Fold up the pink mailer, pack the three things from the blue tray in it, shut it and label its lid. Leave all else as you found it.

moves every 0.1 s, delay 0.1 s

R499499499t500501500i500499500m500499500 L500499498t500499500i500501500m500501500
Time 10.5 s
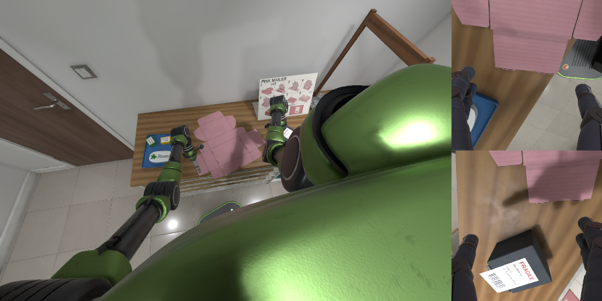C565 R583715385500600500451500587126t500425646i512574647m488574647e555643317 L454721339500600500549500413126t500575645i512426647m488426647e447638272

R487496502505496499500t500509500i500491500m500491500 L490495500506500502500t500491500i500509500m500509500
R468491506512491499500t500512500i500488500m500488500 L476487501515499505500t500488500i500512500m500512500
R449486509517486499500t500511500i500489500m500489500 L460478502523500508500t500489500i500511500m500511500
R437483511520484499500t500510499i500490499m500490499 L446470502526501511500t500489500i500511500m500511500
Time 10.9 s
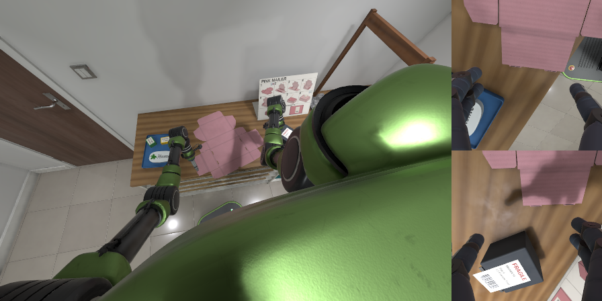C565 R575713386500600509444492583108t500436646i512562647m488562647e551646310 L447718339496599512549513414109t500564646i512438647m488438647e446643262

R431481514520483500500t500511500i500489500m500489500 L438466504525503513500t500489500i500511500m500511500
R429482516519483501500t500511500i500489500m500489500 L433464506521505516500t500489500i500511500m500511500
R429482517518484502500t500512500i500488500m500488500 L432463508516505517500t500489500i500511500m500511500
R429483518517485503500t500511500i500489500m500489500 L432463509513505518500t500489500i500511500m500511500
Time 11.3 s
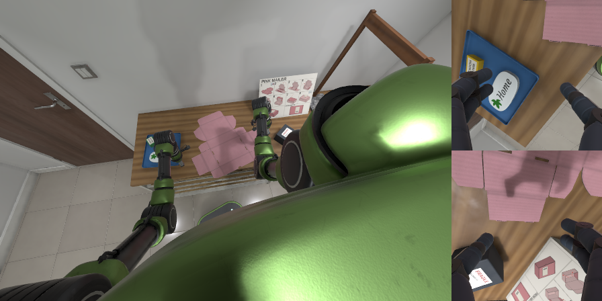C565 R553707393497595530430476567082t500450646i512549647m488549647e545650302 L427707343482591537541541418083t500551646i512451647m488451647e444649252

R429483518515486504500t500511500i500489500m500489500 L432463509510505518500t500489500i500511500m500511500
R429482517512487504500t500507500i500495500m500495500 L432463509507504518500t500498500i500502500m500502500
R429481517508488504500t500501500i500499500m500499500 L431463509505503518500t500486498i500511499m500511499
R429481517506489504500t500505499i500496499m500496499 L431463509503502518500t500496500i500504500m500504500
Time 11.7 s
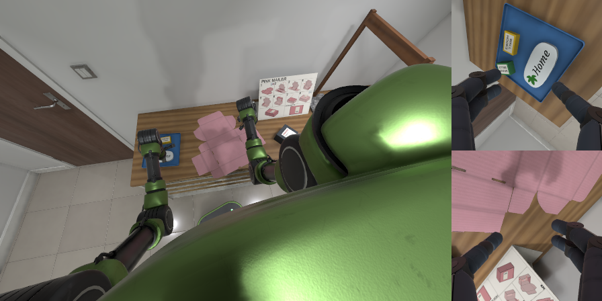C565 R529702399488590543422464552064t500459646i512540647m488540647e540651300 L404695346467582547527556421064t500541646i512460647m488460647e440649251

R429482518504490504500t500518496i500485498m500485498 L431463509502501518500t500486498i500511499m500511499
R429482518503491504500t500504500i500497500m500497500 L432462510500500518500t500503500i500499500m500499500
R429481518502491504500t500496501i500502501m500502501 L440467508499499516500
R429481518501491503500i500506501m500506501 L460478505
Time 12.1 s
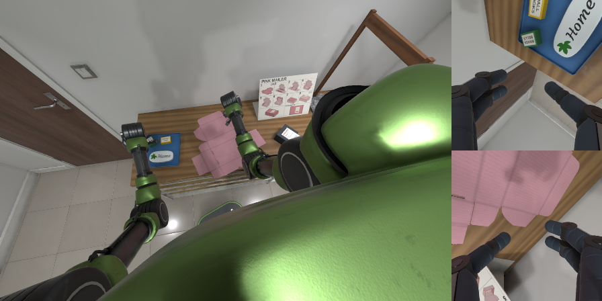C565 R506696405479587544419460542051t500466645i512534646m488534646e533647307 L382683350452574548515560422054t500536645i512464646m488464646e436646257

R429481518501491503500
R429481518503490504500 L495496499
R429481517505489505500
R430481517507488507500
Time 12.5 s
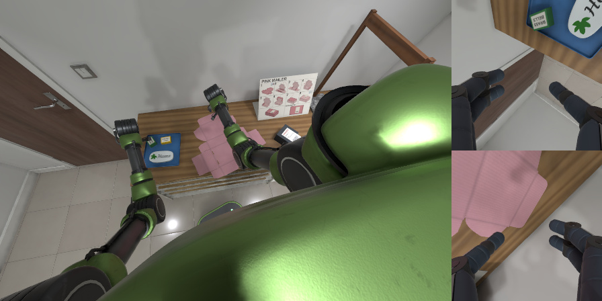C565 R485691411473586544416456534059t500461646i512537647m488537647e526643314 L377680350449572547513560421058t500539645i512463646m488463646e434645258

R430481517508488508500
R430482518508488508500
R430482518508488508500
R430482519508488509500
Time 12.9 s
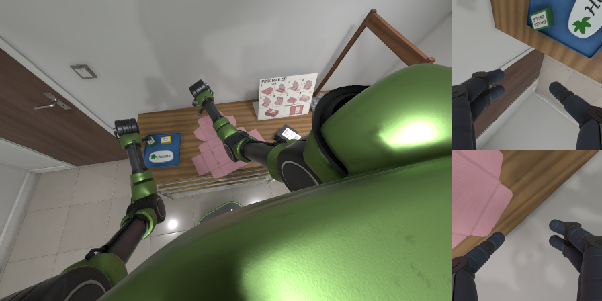C565 R459685418459579546417447516059t500461646i512537647m488537647e514634322 L377680350449572547513560421058t500539645i512463646m488463646e434645258

R438483516507490508500
R459488510505493506500
hold
hold
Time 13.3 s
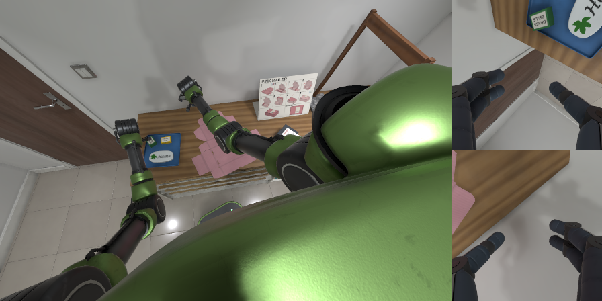C565 R443680422449572546420440505059t500461646i512537647m488537647e508628326 L377680350449572547513560421058t500539645i512463646m488463646e435645258

hold
hold
R501499499
hold
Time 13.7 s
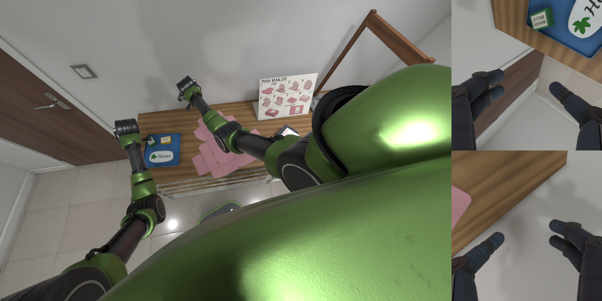C565 R442680422448572546420440505059t500461646i512537647m488537647e507628326 L377680350449572547513560421058t500539645i512463646m488463646e434645258

L500499499
R501498498
hold
hold
hold
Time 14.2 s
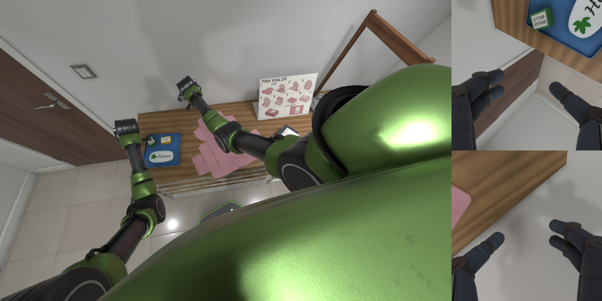C565 R442680422448572546420440505059t500461646i512537647m488537647e508628326 L377680350449572547513560421058t500539645i512463646m488463646e435645258

hold
B499499497
B493494487
B484487470
L504497498 B474480453
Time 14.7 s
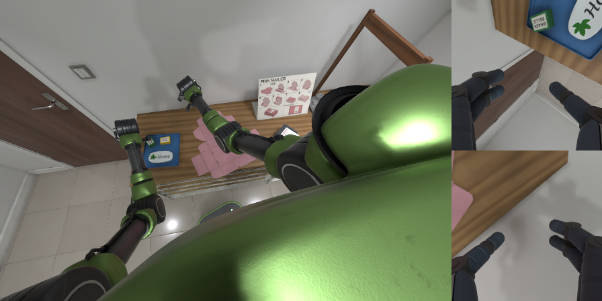C565 R443680422449572546420440505059t500461646i512537647m488537647e509628326 L377681350449572547513560421058t500539645i512463646m488463646e436645258

B467475440
B463471433
B462471432
B465473437
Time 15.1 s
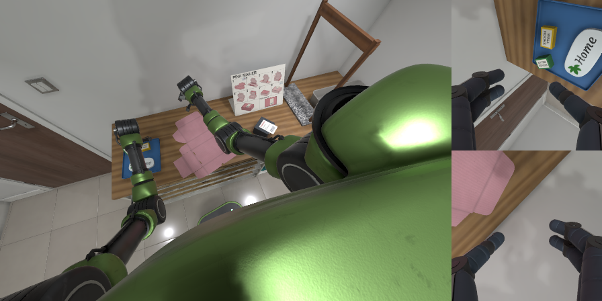C565 R443680421448572547420440505059t500461646i512537647m488537647e513628324 L377680349449572547513560421058t500539645i512463646m488463646e438645258

B471478447
B480485461
B489492479
hold
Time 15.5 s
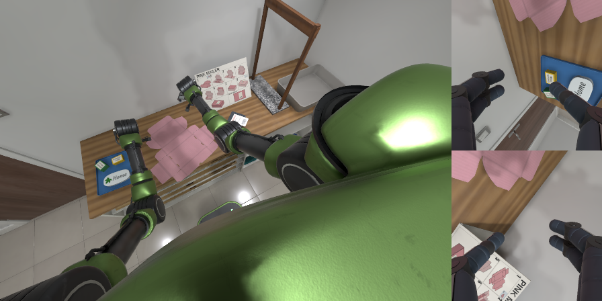C565 R441680422448572546421439505059t500461646i512537647m488537647e505628326 L375679350448572547512560421058t500539645i512463646m488463646e431645258

hold
hold
hold
hold
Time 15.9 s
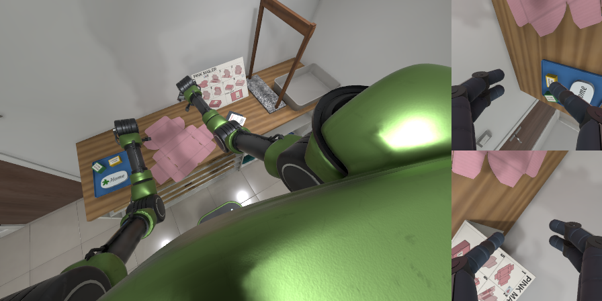C565 R443680422449572546420440505059t500461646i512537647m488537647e509628326 L377681350449572547513560421058t500539645i512463646m488463646e436645258

hold
hold
hold
hold
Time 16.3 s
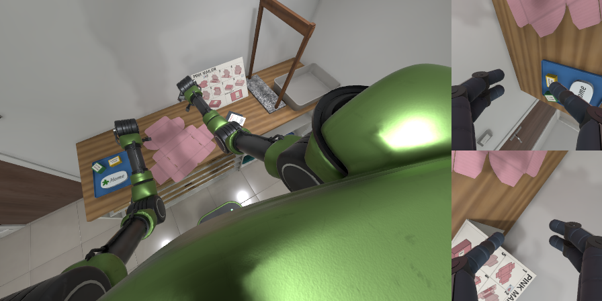C565 R442680422448572546420440505059t500461646i512537647m488537647e507628326 L377680350449572547513561421058t500539645i512463646m488463646e434645258

hold
R501502499e499502502 L500503499e499502502
R502507498e499507502 L502507498e499508501
R502515498e499514502 L502514498e499515502
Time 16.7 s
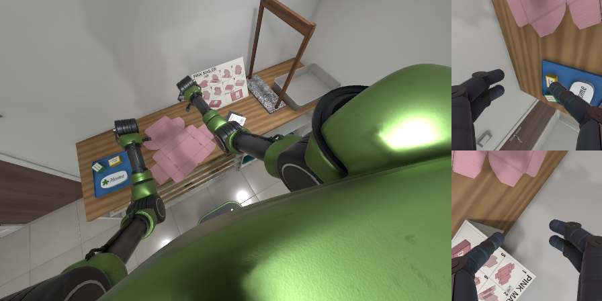C565 R442680422449572546420440505059t500461646i512537647m488537647e508628326 L377680350449572547513560421058t500539645i512463646m488463646e435645258

R501521498e499520502 L501521499e499521502
R500528499e498523502 L500528499e499525502
R500532499e498525502 L500533500e499527501
R500533499e499525502 L500533499e500527501
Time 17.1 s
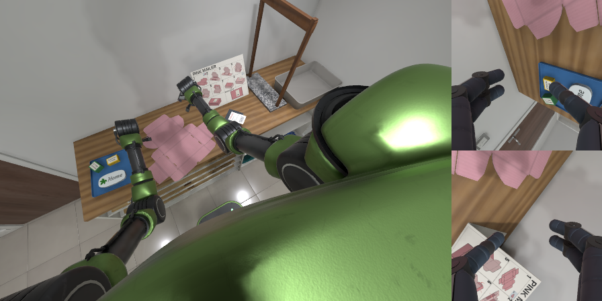C565 R442681422448572546420440505059t500461646i512537647m488537647e508629326 L377681350449572547513560421058t500539645i512463646m488463646e434646258

R501528499e499525502 L501529499e499527501
R501526499e499525502 L501526499e499526502
R501525499e499525502 L501525499e499526502
R501527499e499525502 L501527499e499526502
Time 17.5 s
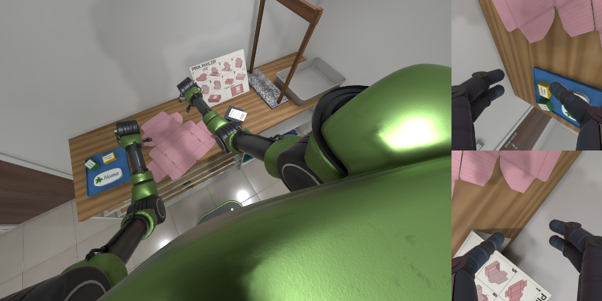C565 R442682422448572546420440505059t500461646i512537647m488537647e508629326 L377682350449572547513560421058t500539645i512463646m488463646e435646258

R501526499e499525502 L500526499e499526502
R500526499e499525502 L500526499e499526502
R500526499e499525502 L500526499e499526502
R500526499e499525502 L501526499e499527502
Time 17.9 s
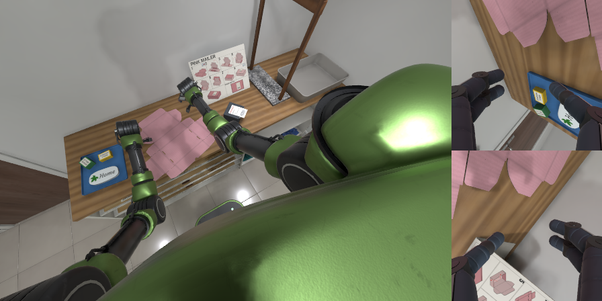C565 R442682422448572546420440505059t500461646i512537647m488537647e508629326 L377682350449572547513560421058t500539645i512463646m488463646e435646258

R501526499e499526502 L501526499e499527502
R501526499e499526502 L501527499e499527502
R501526499e499526502 L500527499e499527502
R501526499e499526502 L500527499e499527502
